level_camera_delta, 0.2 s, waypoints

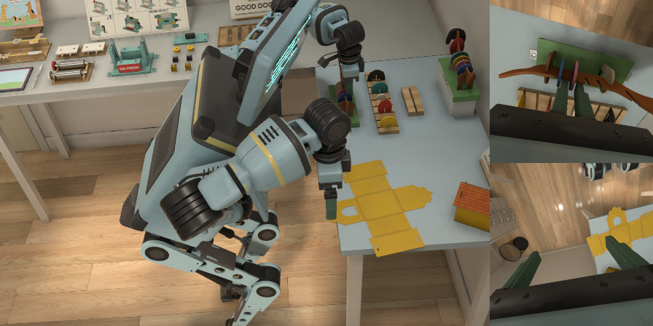R 70 941 815, 0 100 0, 2 0 100, 110. L 196 1174 1445, 1 100 0, 0 0 100, 12. Base. Camera 1268, -9 71 70, 99 12 0

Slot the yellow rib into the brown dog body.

R500500500 L507470494500500500500 B500500500
